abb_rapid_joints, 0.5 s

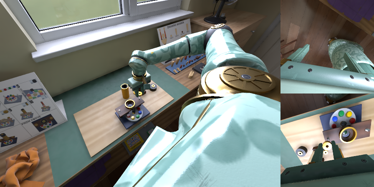R joints 88 79 -101 119 -128 86 -147, 383 -384 850, 0 0 -100, 28 96 0, 27. L joints -19 6 8 122 47 -116 35, 243 297 673, 0 0 -100, 0 -100 0, 110. Torso joints 294. Base. Head -52 49. Camera 131 -61 1326, 40 -52 -76, -79 -61 0
T_ROB_R: MoveAbsJ [88.4,79.3,-101.0,118.8,-127.7,86.1,-147.0], vmax, fine, tool0;
T_ROB_R: g_MoveTo 26.9;
T_ROB_L: MoveAbsJ [-19.3,5.5,7.6,122.4,47.3,-116.3,35.4], vmax, fine, tool0;
T_ROB_L: g_MoveTo 110.0;
Set_torso [294.1];
Set_base [0.0,0.0,0.0];
Set_head [-52.5,49.4];

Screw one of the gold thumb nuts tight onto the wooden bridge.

T_ROB_R: MoveAbsJ [87.8,79.0,-101.4,119.9,-128.4,85.1,-147.9], vmax, fine, tool0;
T_ROB_R: g_MoveTo 15.4;
Set_base [-0.1,0.0,0.0];
